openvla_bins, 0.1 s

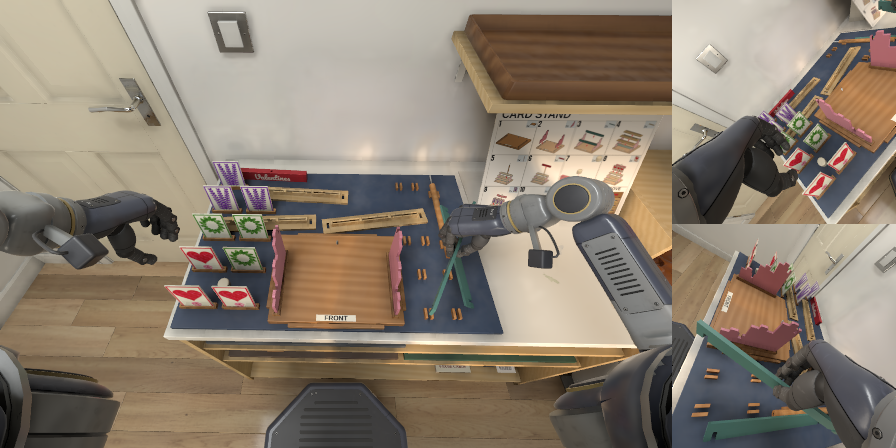R 254 57 614, 1 58 81, -90 -34 26, 1, tips 15 36 125, 23 52 126, 4 52 125, -13 50 122, -28 49 109. L -289 36 469, 0 58 81, -32 77 -55, 30, tips 15 -24 124, 21 -69 125, 4 -69 125, -12 -70 122, -28 -72 109. Base. Head 0 54. Camera 683, 0 -58 -81

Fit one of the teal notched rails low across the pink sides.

112 134 118 127 136 140 0 128 128 128 128 128 128 128 128 128 128 128 128 128 128 128 128 128 128 128 128 128 79 128 128 128 128 128 128 128 128 128 128 128 128 128 128 128 128 128 128 128 128
